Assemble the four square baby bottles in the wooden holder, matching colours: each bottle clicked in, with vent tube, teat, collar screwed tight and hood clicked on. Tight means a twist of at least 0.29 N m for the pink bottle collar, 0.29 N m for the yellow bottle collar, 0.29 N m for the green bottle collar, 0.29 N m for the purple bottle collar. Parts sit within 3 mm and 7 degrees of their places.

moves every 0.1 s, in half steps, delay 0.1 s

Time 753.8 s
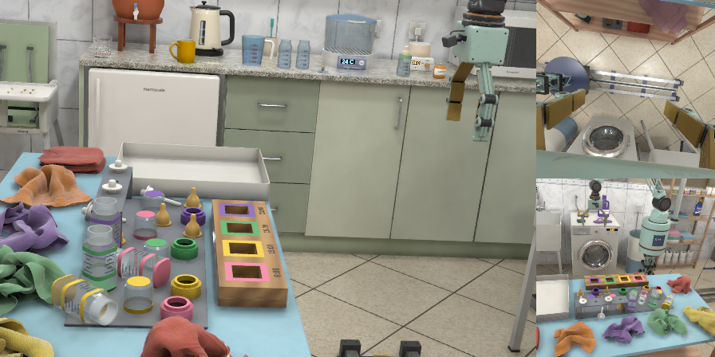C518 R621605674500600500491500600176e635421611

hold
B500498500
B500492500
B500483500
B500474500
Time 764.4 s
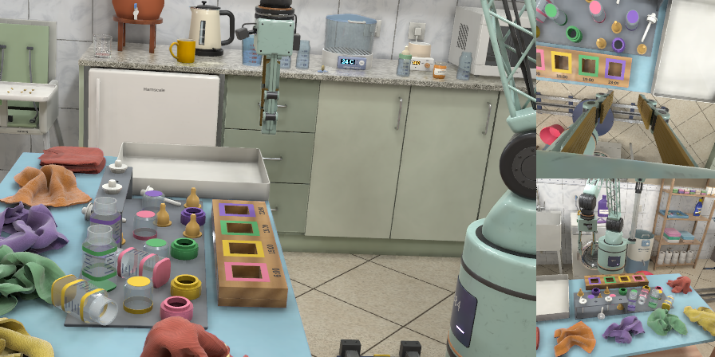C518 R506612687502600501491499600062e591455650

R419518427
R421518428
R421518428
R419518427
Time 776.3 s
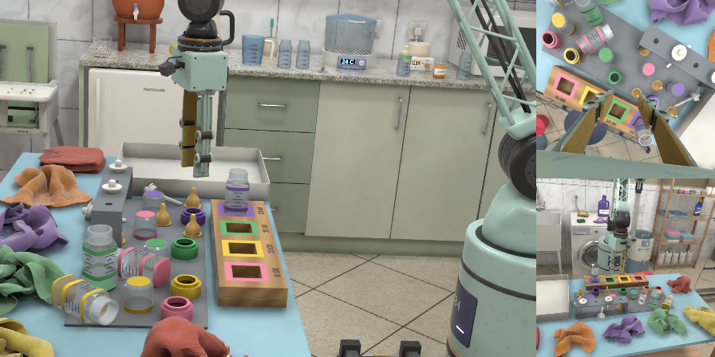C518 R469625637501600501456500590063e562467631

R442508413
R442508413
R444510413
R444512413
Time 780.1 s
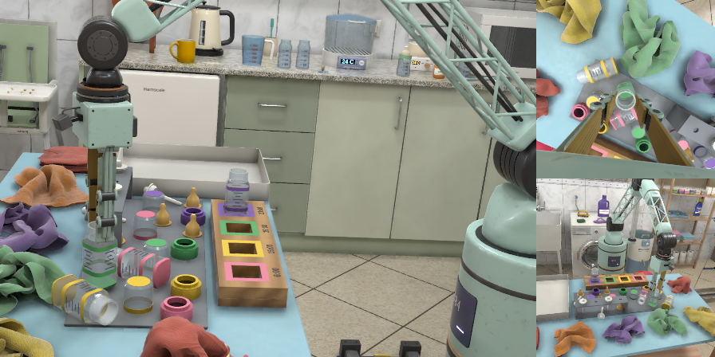C518 R433639580500600500455500589044e532493601

R527422526500490500500
R547434548500484500500
R563454565500478498500
R569470574501476498500
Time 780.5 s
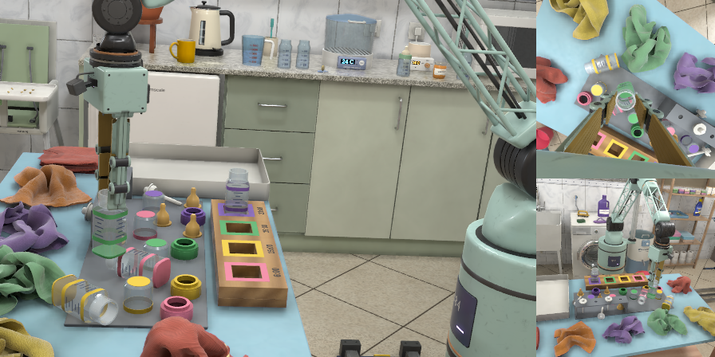C518 R439624586498600499449500586044e542483605

R574486577501474496500
R576492578501474496500
R575502581503474495500
R574504579503474497500
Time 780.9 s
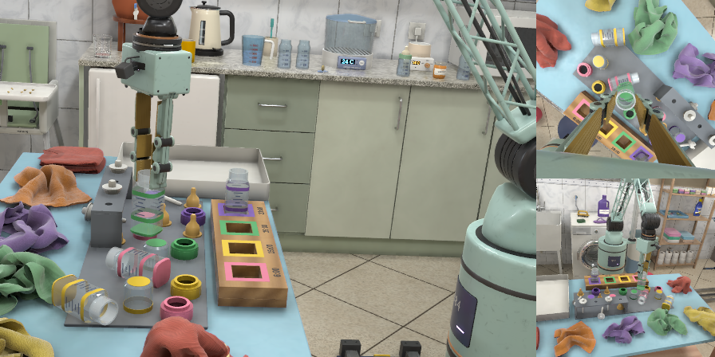C518 R454620602498600498433500574044e555472614

R574510579503476497500
R576512578503476497500
R574516579503474497500
R574516579503474495500
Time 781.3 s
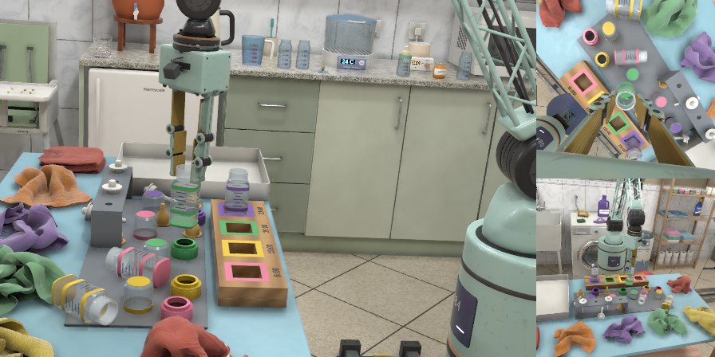C518 R471622619498600499420499560044e565465622

R574520579503474495500
R574522577503474497500
R568524570501478498500
R561524564503482497500
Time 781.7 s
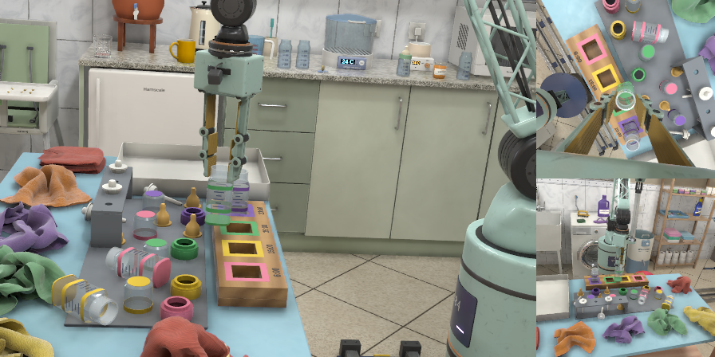C518 R487626636499600499410500543044e574460630

R542524545503488497500
R527518526
R511510512
hold
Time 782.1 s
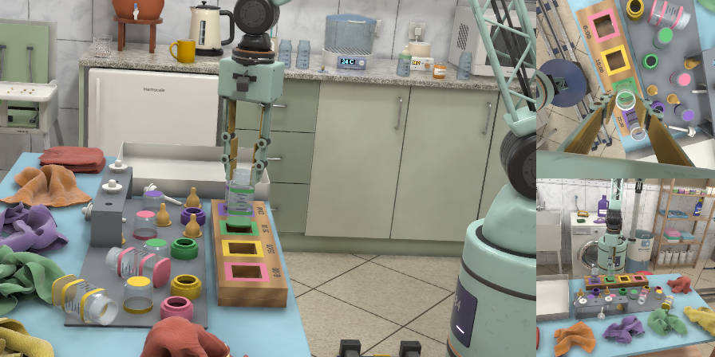C518 R497630646499600499406500534044e577459635

hold
hold
R496508501
R494516501500498500500
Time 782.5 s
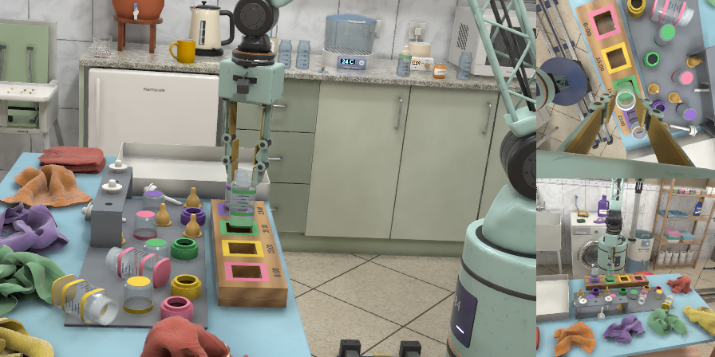C518 R497631647500600500406500535044e576459635

R494522501
R498522500500500500500
R500522500
R500520500
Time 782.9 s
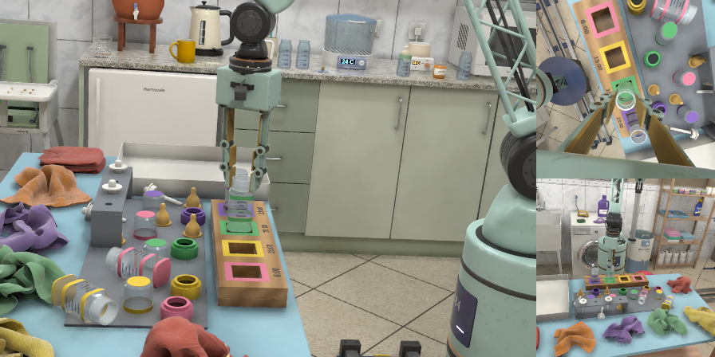C518 R496635647500600500406501534044e572461636

R500520500
R500518500
hold
hold
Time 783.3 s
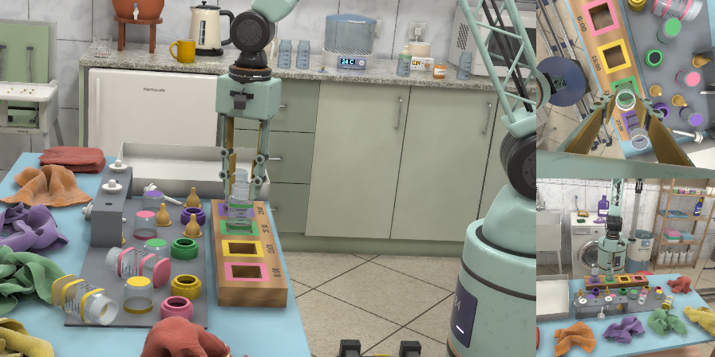C518 R496639647500600500406500534044e570463636

R500516500
R500526500
R500536500
R500544498
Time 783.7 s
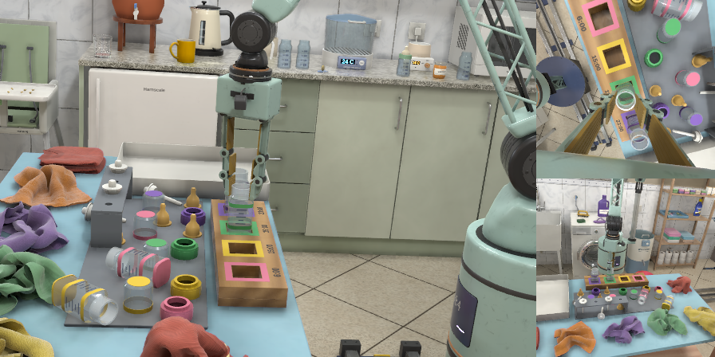C518 R496639647500600500406500534044e569463636

R500544498
hold
hold
R500534500
R500524500
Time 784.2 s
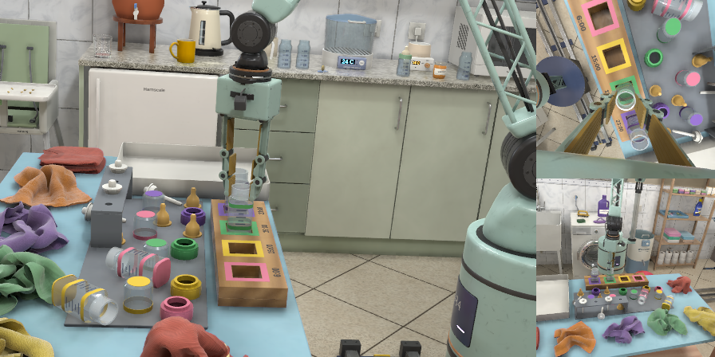C518 R496640647500600500406500534044e569463636

R500512500
R500504500500500498514
R500502500
hold
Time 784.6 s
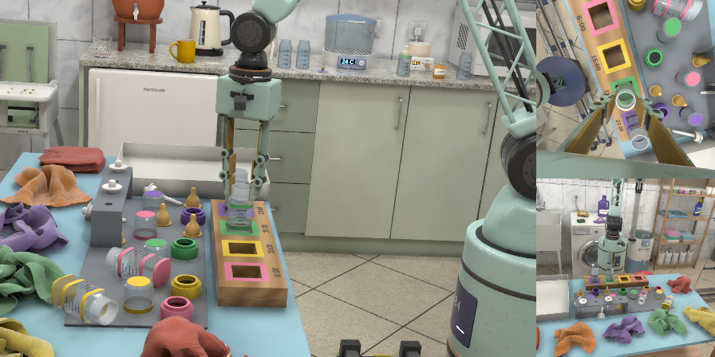C518 R496640647500600500406500534044e569463636

hold
hold
hold
R500490500
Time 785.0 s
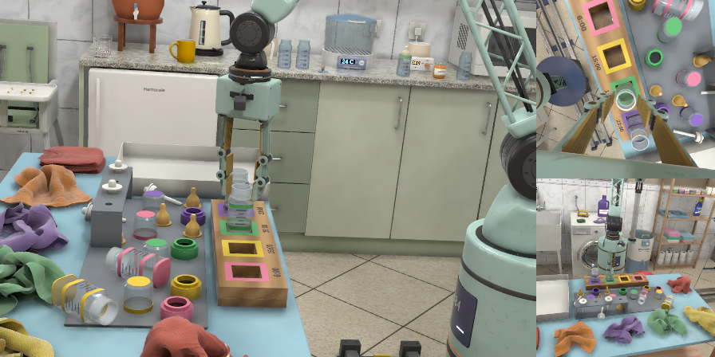C518 R496640647501600500406501534058e569463636

R500474498
R495456497500498500500
R486450493500494500504
R471462480497486497500
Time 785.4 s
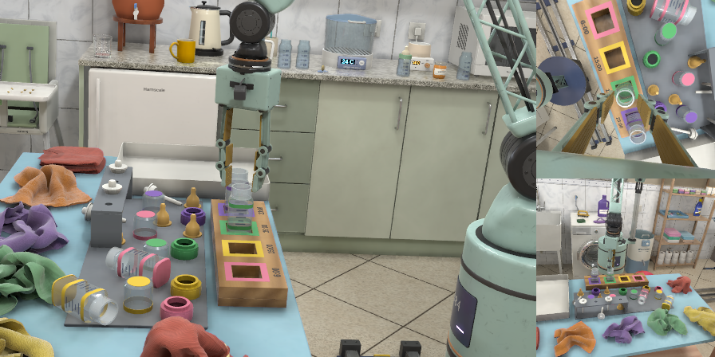C518 R496633646500600500406500533058e573461635

R453478468497478495500
R444496464496470493500
R444504464494466493500
R444512464492466494500
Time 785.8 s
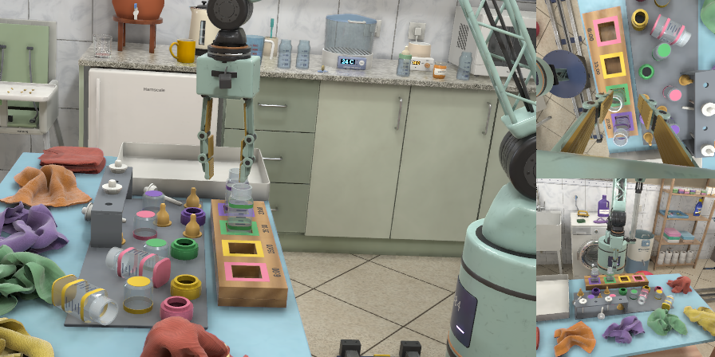C518 R486628640505600498401505515062e569463633

R444514464492466494500
R446514464491464496500
R446518464491464496500
R448520465491466498500
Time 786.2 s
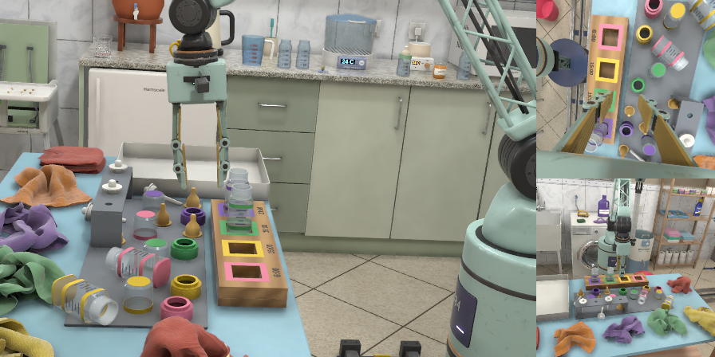C518 R474631632512599495401511487062e556471631

R446522464489466498500
R446520464489466497500
R446522466489466497500
R448524465489466498500
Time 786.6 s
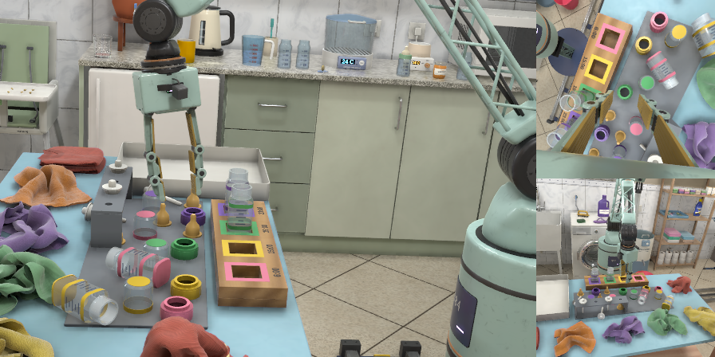C518 R462635624517598492409513461062e543480628

R449522467487468499500
R448524465487468499500
R448526465487466499500
R448526465487466499500
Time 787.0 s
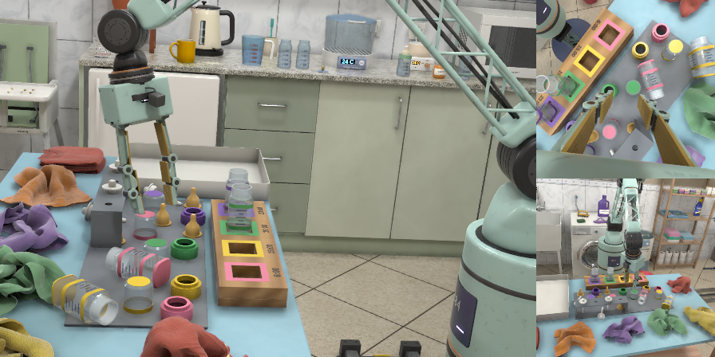C518 R451640617523597489422511438062e531491625

R449528467487468499500
R451528467485468499500
R450528465485468499500
R453528466486472501500
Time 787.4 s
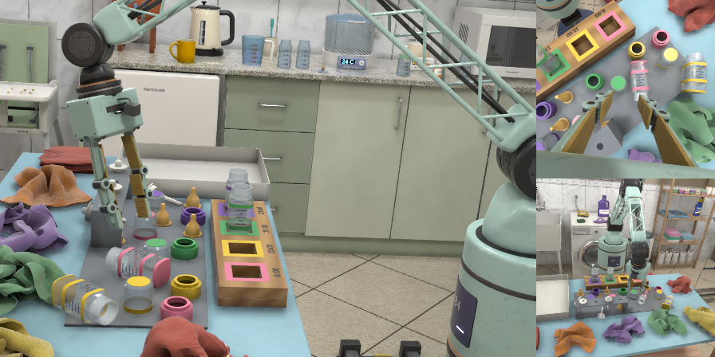C518 R439646609528595487441506419063e519505622

R458530469488476501500
R468526477492486500500
R478522485496494501500
R492510494
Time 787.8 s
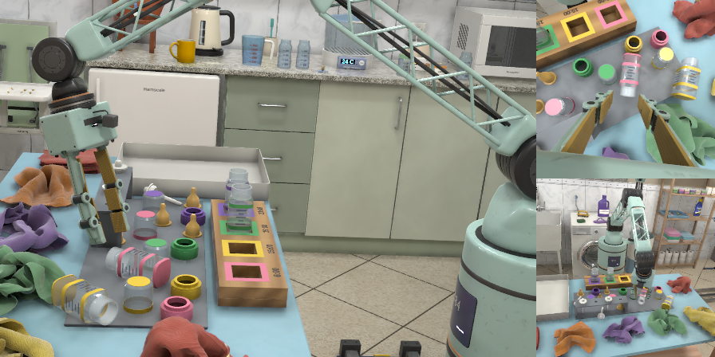C518 R431652603532594485455501411062e510518620

hold
hold
hold
R500500500
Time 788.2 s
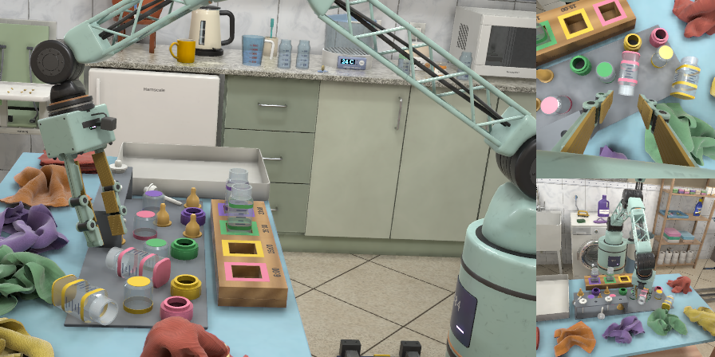C518 R430652602531594485455500411062e509519619

R501504498
R505510497
R509522494
R513534493
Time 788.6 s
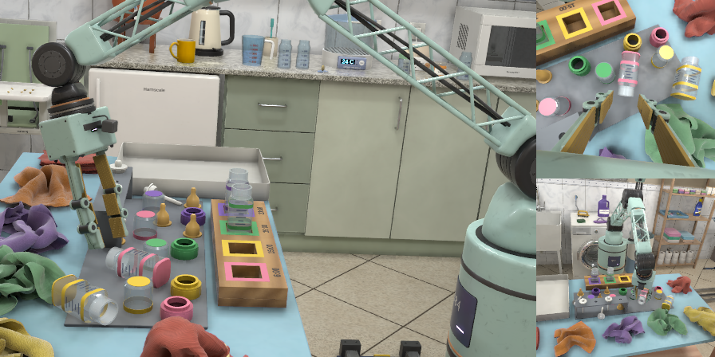C518 R431654602531594484455500411062e509519619

R514542490
R515540492
R511530493
R507522496
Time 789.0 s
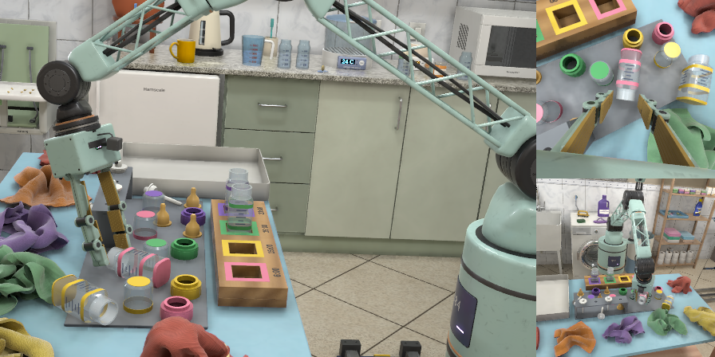C518 R434662600531594484455500411062e508520618

R503512497
hold
hold
R500500500500500500478
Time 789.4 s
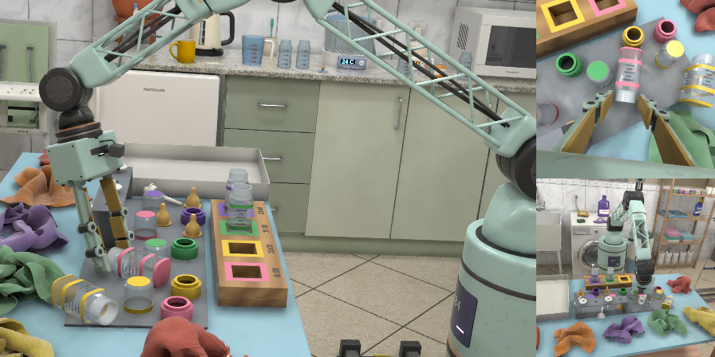C518 R435665600531594484455500411063e508521618

hold
hold
hold
hold
hold
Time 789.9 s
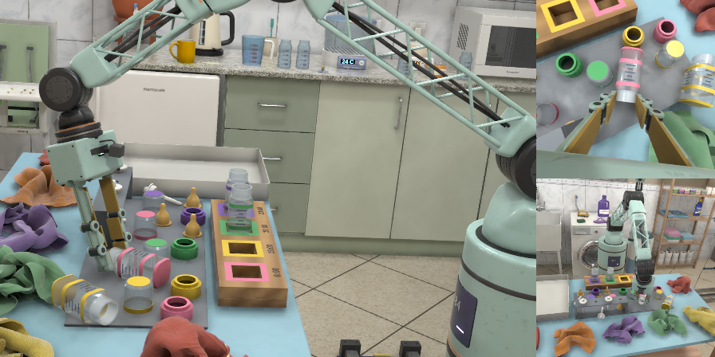C518 R435665600531594484455500411044e508521618

hold
R500500500500500500495
hold
hold
hold
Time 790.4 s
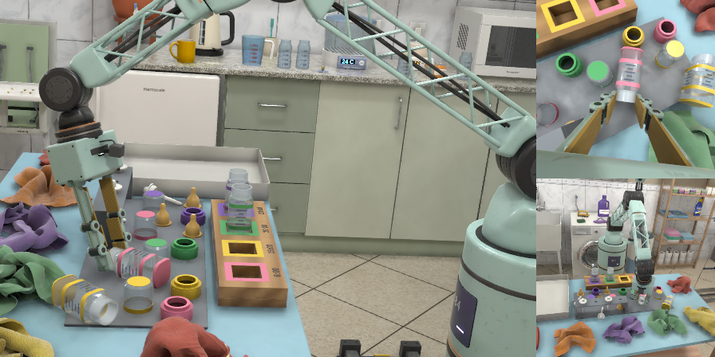C518 R435665600531594484455500411044e508521618

hold
hold
R500498500
R500488500
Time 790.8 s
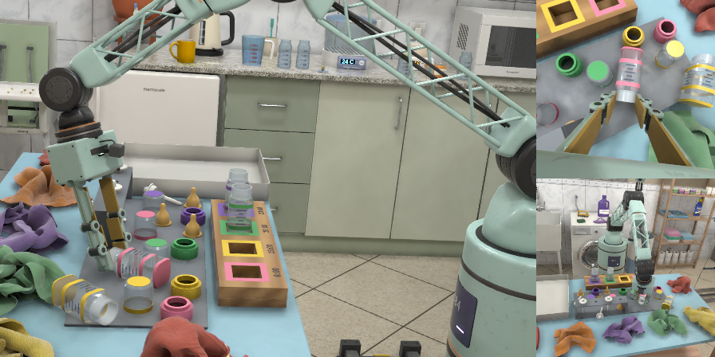C518 R435665600531594484455500411044e508521618

R500472500
R504448499500502502500
R508430500504504501500
R520430497515506503500
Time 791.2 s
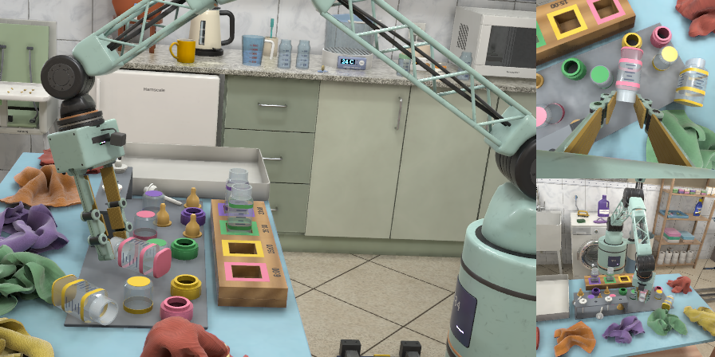C518 R435657600530594485454500411044e510517618

R530444495525510502500
R537456493532514505500
R539464493534514506500
R541468492535514508500
